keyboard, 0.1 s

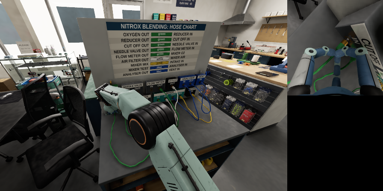R -208 495 575, -3 90 43, 82 -23 53, 0, tips 0 -7 134, 7 4 128, -4 10 135. Base. Head -17 32. Camera 562, 0 52 85, 100 0 0

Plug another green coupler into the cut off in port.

> a1 w2 z9 thumb 0 1 -2 index -2 -1 -2 middle 2 -1 -3
